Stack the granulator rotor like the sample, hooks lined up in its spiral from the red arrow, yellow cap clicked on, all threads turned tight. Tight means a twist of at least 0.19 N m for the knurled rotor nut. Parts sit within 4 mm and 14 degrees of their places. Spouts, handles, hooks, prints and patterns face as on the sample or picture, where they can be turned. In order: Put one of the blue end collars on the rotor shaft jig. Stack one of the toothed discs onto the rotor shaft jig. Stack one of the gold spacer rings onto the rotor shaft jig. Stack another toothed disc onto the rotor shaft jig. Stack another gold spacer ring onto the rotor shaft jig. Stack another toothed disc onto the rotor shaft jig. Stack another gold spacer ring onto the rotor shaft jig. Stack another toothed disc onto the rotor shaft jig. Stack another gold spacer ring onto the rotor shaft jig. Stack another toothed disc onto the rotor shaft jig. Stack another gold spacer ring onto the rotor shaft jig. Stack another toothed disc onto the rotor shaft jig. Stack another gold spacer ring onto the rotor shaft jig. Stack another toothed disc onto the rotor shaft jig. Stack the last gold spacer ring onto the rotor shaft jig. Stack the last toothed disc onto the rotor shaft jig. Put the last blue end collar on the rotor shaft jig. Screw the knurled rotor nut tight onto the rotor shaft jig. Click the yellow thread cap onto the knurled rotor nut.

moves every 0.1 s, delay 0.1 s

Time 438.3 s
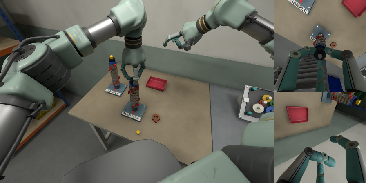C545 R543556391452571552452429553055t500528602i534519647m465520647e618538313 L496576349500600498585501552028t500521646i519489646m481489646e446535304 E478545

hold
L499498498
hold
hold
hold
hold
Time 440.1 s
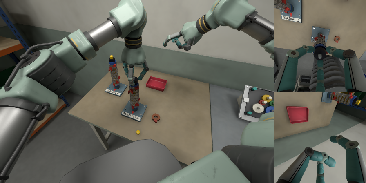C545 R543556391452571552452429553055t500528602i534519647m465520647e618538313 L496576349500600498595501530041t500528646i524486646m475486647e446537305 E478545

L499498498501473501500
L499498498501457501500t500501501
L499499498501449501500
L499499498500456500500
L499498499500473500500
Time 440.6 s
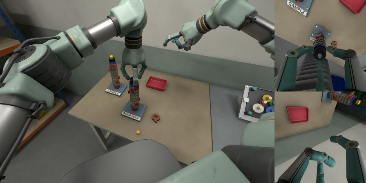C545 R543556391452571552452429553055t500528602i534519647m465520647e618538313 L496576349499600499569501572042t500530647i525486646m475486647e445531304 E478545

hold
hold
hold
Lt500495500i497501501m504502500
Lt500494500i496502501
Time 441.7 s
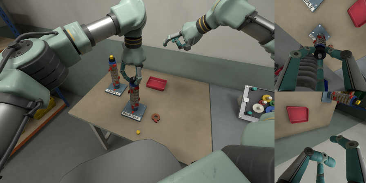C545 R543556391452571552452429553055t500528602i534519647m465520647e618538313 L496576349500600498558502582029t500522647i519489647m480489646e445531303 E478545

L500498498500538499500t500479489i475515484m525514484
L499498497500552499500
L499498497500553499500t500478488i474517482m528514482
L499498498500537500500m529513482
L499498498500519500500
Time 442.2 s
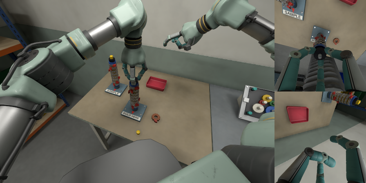C545 R543556391452571552452429553055t500528602i534519647m465520647e618538313 L496576349500600498595501531028t500521646i518488646m480490646e446537304 E478545

Lt500477488i473518481m530514481
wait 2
Lt500487495i485510492m516508492
Lt500499500i499500500m501500500
Lt500501500i501499500m499499500
Lt500502500i502499500m498499500
Lt500503499i503499499m498498499
Lt500505500i505497500m496497500
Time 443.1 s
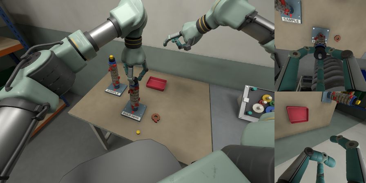C545 R543556391452571552452429553055t500528602i534519647m465520647e618538313 L496576349499600498597501526034t500525647i521487647m478489646e446537305 E478545

Li504498500
Lm498498500
L500498498500490500500t500501500
L500498498500473500500m500499500
L500498498501457500500
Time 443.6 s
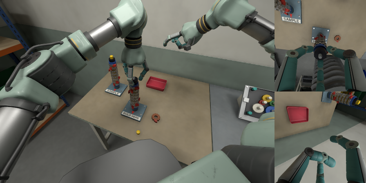C545 R543556391452571552452429553055t500528602i534519647m465520647e618538313 L496576349499600498595501532042t500529647i525485646m475486646e446536304 E478545

L499499498501448501500
L499499498501456501500
L499499498500473500500
hold
hold
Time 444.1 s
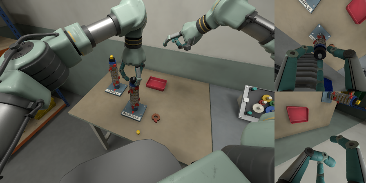C545 R543556391452571552452429553055t500528602i534519647m465520647e618538313 L496576349499600499560501580043t500529647i525485646m475485646e445531304 E478545

hold
hold
Lt500495500i496502500m507504500
Lm508505500
Lt500495500i496502500m504502500
Lt500495500i496503500m499500500
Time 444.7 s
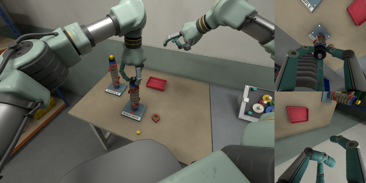C545 R543556391452571552452429553055t500528602i534519647m465520647e618538313 L496576349500600498560501580034t500525647i522487646m479488647e445531303 E478545

Lt500496500i496503500
Lt500494498i493504497m509505497
Lt500482491i478513487m525514487
Lt500479489i475515484m527515484
L499498498500510500500t500482491i477514486m523513487
L499498498500529500500i478513487m522512488
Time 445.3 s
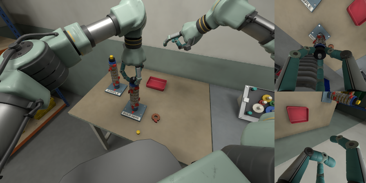C545 R543556391452571552452429553055t500528602i534519647m465520647e618538313 L496576349500600498562501579028t500521646i519488646m481490646e445531303 E478545

L499498498500546500500t500484492m522511488
L499498498500555499500i480513488
L499498499500546499500
L499498499500528499500
Lt500483491i479514487m523511487
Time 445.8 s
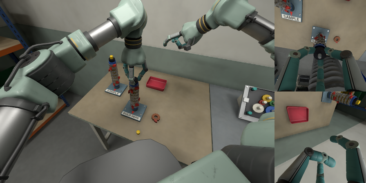C545 R543556391452571552452429553055t500528602i534519647m465520647e618538313 L496576349500600498597501525028t500521646i519488646m480490646e446537305 E478545

Lt500480490i476516485m526513485
Lt500478488i473518482m529514482
Lt500476487i471519480m531515480
Lt500487495i484510492m517508492
Lt500501500i500500501m500500501
Lt500502500i501499500m499499500
Lt500502500i502499500m498499500
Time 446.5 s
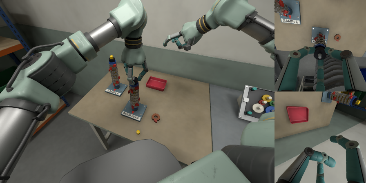C545 R543556392452571552452429553055t500528602i534519647m465520647e618538313 L496576349500600498597501522032t500523646i521487647m478489647e446538305 E478545

Lt500503499i503499499m498498499
Lt500505500i505498500m497497500
Li504499500m497497500
hold
L499498498501490500500t500502500
L499498498501473501500
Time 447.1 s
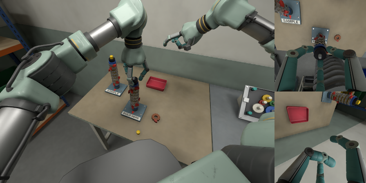C545 R543556391452571552452429553055t500528602i534519647m465520647e618538313 L496576349500600498597501523042t500528646i525486646m475486647e446537305 E478545

L499498498500457501500
L500499498500448501500
L500499498500456500500
L499499498500473500500
L499498498
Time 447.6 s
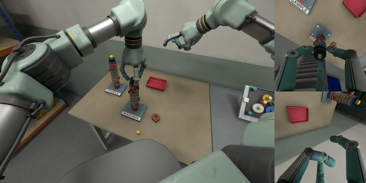C545 R543556391452571552452429553055t500528602i534519647m465520647e618538313 L496576349499600498566502575043t500530646i525486646m474485647e445531304 E478545

hold
hold
hold
Lt500492500i496502500m505502500
Lt500490500
Lt500496500i496502500m505502500
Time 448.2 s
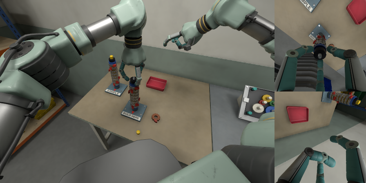C545 R543556391452571552452429553055t500528602i534519647m465520647e618538313 L496576349500600498563502578037t500525646i524487646m476486647e445531303 E478545

Lt500497500i496502500m505503500
Lt500501500i499501500m500501500
Lt500487495i485509493m516509492
Lt500475487i471517481m530517480
Lt500470482i465520473m537521472
L499498498501510500500t500474484i468518477m533519476
L499498498501529500500t500480490i475515485m526515484
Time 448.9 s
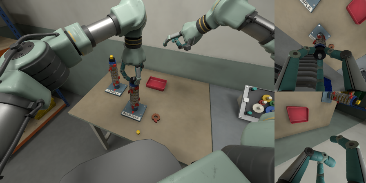C545 R543556391452571552452429553055t500528602i534519647m465520647e618538313 L496576349500600498563502578028t500520645i519488646m480488646e445531304 E478545

L499498498500546499500t500482491i477515486m525514485
L499498498500555499500t500480490i475516484m527515483
L499498498500546499500t500481490i476515485m525514484
L499498498500528500500i477515486m525514485
L499498499500511500500
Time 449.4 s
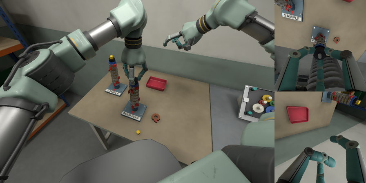C545 R543556391452571552452429553055t500528602i534519647m465520647e618538313 L496576349500600498597501524028t500520646i519488646m480489646e446538305 E478545

hold
Lt500479489i475516484m527515483
Lt500477487i472518481m530517480
Lt500488494i485510492m516509492
Lt500501500i500500501m500500501
Lt500502500i501499500m499499500
Lt500502500i502499500m498499500
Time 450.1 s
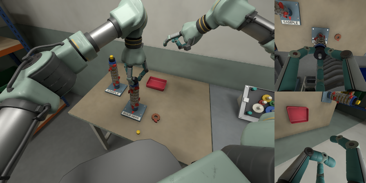C545 R543556392452571552452429553055t500528602i534519647m465520647e618538313 L496576349500600498598501519031t500522646i520488646m478488647e446538305 E478545

Lt500503499i503498499m498498499
Lt500505500i504498500m497498499
Lm497498500
Lt500503501m498499500
L499498497500490500500
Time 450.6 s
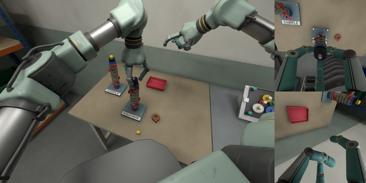C545 R543556391452571552452429553055t500528602i534519647m465520647e618538313 L496576349500600498598501519042t500528646i524485646m474485646e446538305 E478545

L499498498500473500500
L499498498500457501500t500501500
L499499498501448501500
L500499498501456501500
L500499498501473500500
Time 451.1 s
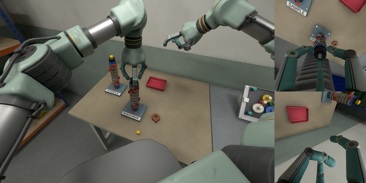C545 R543556391452571552452429553055t500528602i534519647m465520647e618538313 L496576349499600499572502569043t500529646i525485646m474485646e445532304 E478545

hold
hold
hold
Lt500496500i498502500m503502500
Lt500493500i495503500m506503500
Lt500492497i490506496m511506496
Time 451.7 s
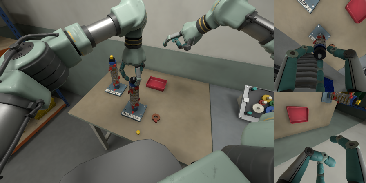C545 R543556391452571552452429553055t500528602i534519647m465520647e618538313 L496576349499600499565501576040t500527646i524486646m476486646e445531304 E478545

Lt500498500i499501500m502501500
Lt500498500i496502499m504502499
Lt500485494i480511490m519511490
Lt500473485i467519477m533519477
Lt500469481i462522470m538522470
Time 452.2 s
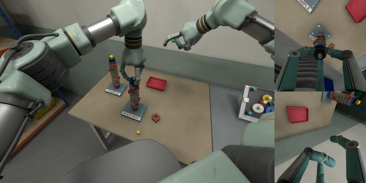C545 R543556391452571552452429553055t500528602i534519647m465520647e618538313 L496576349499600499565501576028t500521645i519488645m481489645e445531304 E478545

L499498498500503500500
L499498498500519499500t500471482i464522471m536522471
L500498498500538499500
L500497498500552499500
L500497498500553500500
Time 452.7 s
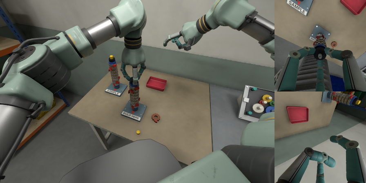C545 R543556391452571552452429553055t500528602i534519647m465520647e618538313 L496576349500600499588501547027t500521645i518488645m481489645e445535304 E478545

L500497498500538500500
hold
Li466523471
hold
hold
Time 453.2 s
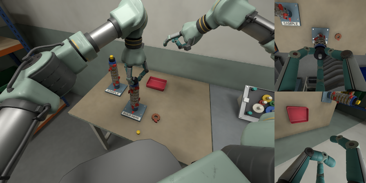C545 R543556391452571552452429553055t500528602i534519647m465520647e618538313 L496576349499600499599501516027t500521645i518488645m481489645e446538305 E478545

Lt500484492i480513488m521512488
Lt500499500i499500500m500501500
Lt500501500i501499500m499500500
L499498498t500503500i502499500m498499500
Lt500503499i502499499m498499499
hold
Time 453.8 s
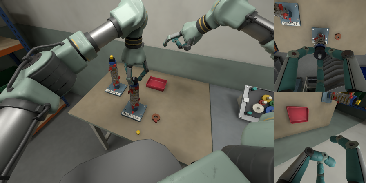C545 R543556391452571552452429553055t500528602i534519647m465520647e618538313 L496576349499600499599501516035t500524645i522486645m478487645e446538305 E478545

Lt500501500i501500500
Lt500501501m499499501
L499499499500492500500t500503501i502500501m498499501
L499499499500477500500t500503501i502500501
L499498498500463500500t500503501i502500501
L499498498500457500500i502500501
L500498498500455501500
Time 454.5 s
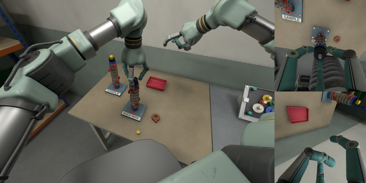C545 R543556391452571552452429553055t500528602i534519647m465520647e618538313 L496576349500600498590501544041t500528646i524486646m476486646e445534304 E478545

L500499498501455501500
L500499498501463501500m499499501
L499499498500478500500
hold
L498498498500498500500
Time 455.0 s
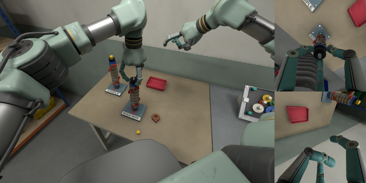C545 R543556391452571552452429553055t500528602i534519647m465520647e618538313 L496576349499600498555502584042t500529646i525486647m475485647e445530303 E478545

hold
hold
hold
Lt500495500i495503500m505503500
L500499499
Lt500495500i495503500m505503500
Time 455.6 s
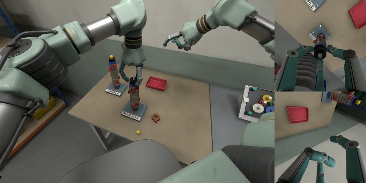C545 R543556391452571552452429553055t500528602i534519647m465520647e618538313 L496576349499600498554502584038t500526647i523487647m477486647e445530303 E478545

Lt500495500i495503500m505503500
Lt500497499i494503498m505503498
Lt500488495i482510491m517510491
Lt500479489i472516482m528516482
Lt500479488i471517480m529517480
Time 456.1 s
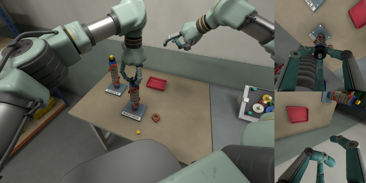C545 R543556391452571552452429553055t500528602i534519647m465520647e618538313 L496576349499600498554502584029t500521646i519488647m481488646e445530303 E478545

L500498498500510499500t500479489
L499498498500529499500t500478488i470519479m530519479
L499498498500546499500t500476486i468521476m532520476
L500498498500555499500t500475485i467521475m533520475
L500498498500546499500
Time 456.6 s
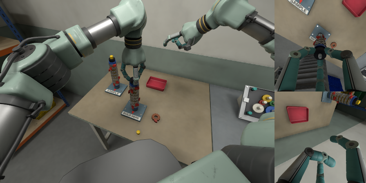C545 R543556391452571552452429553055t500528602i534519647m465520647e618538313 L496576349500600498585501552028t500521645i518488646m481489646e445534304 E478545

L500498498500528499500
hold
Li468522474m534520474
Lt500474485
Li467522474m535520474
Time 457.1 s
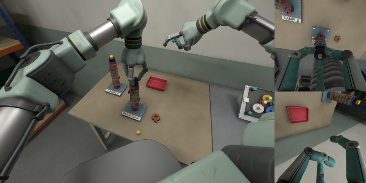C545 R543556391452571552452429553055t500528602i534519647m465520647e618538313 L496576349500600498596501529028t500521645i518488646m481489646e446537305 E478545

Lt500486494i482513490m519511490
Lt500500499i499500500m500501500
Lt500502500i501499500m499500500
Lt500502500i502499500m498499500
Lt500503500i502499500m498499500
L499498498t500503500i502499500m497499500
hold
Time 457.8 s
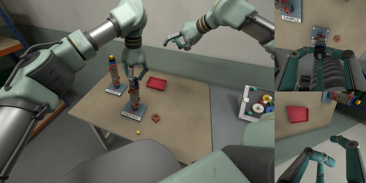C545 R543556391452571552452429553055t500528602i534519647m465520647e618538313 L496576349500600498596501530037t500526646i522485647m477486647e446537305 E478545

hold
Lt500501501i502500500m499499500
Lt500502501i502500500
Lt500502501i502500500m499499500
Lt500502500
Li501500500
Lt500501500i501500500
L499499498500488501500
L499499498500467501500
L499498498501448501500
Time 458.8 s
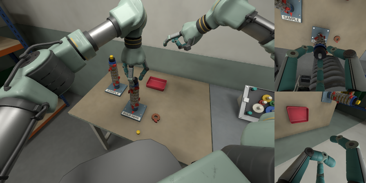C545 R543556391452571552452429553055t500528602i534519647m465520647e618538313 L496576349500600498593501537043t500529646i525485647m475485647e446535304 E478545

L500498498501438501500
L500498498501436501500
L499499499500435500500
L499498499501435500500
L499499499500435500500
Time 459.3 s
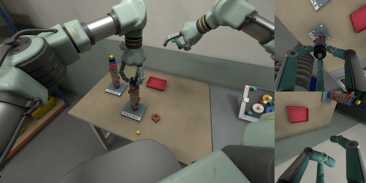C545 R543556391452571552452429553055t500528602i534519647m465520647e618538313 L496576349500600498526502597043t500529646i525485647m475485647e444526302 E478545

L499498498500435501500
L499499498500435501500
L499498498501435501500e506489497
L499499498501435501500e504496499
L499499498500435501500e505501501
